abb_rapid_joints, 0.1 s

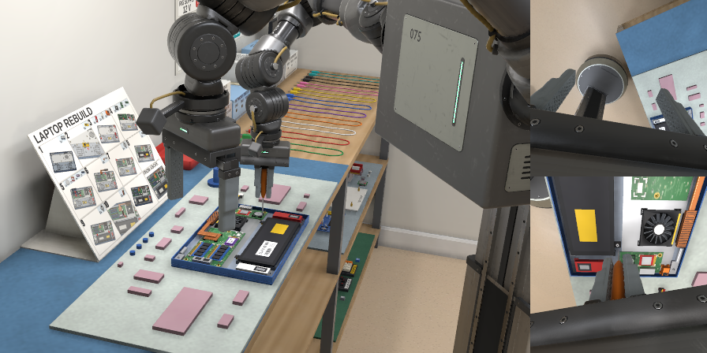R joints 42 92 -84 127 -54 -22 -131, 226 -506 99, 0 0 -100, 93 -36 0, 14. L joints 132 6 -138 100 -42 35 -159, 531 123 371, 0 0 -100, 34 -94 0, 110. Torso joints 842. Base. Camera 742 981 766, -31 -88 -37, -95 31 4
T_ROB_R: MoveAbsJ [42.4,92.0,-83.7,127.0,-54.3,-22.2,-131.1], vmax, fine, tool0;
T_ROB_R: g_MoveTo 13.6;
T_ROB_L: MoveAbsJ [132.4,6.2,-137.8,100.2,-42.4,35.0,-159.4], vmax, fine, tool0;
T_ROB_L: g_MoveTo 110.0;
Set_torso [842.5];
Set_base [0.0,0.0,0.0];

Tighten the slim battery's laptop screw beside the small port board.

T_ROB_R: MoveAbsJ [42.0,91.6,-83.7,127.0,-54.0,-22.6,-138.9], vmax, fine, tool0;
T_ROB_R: g_MoveTo 0.0;
Set_base [0.0,-0.1,0.0];
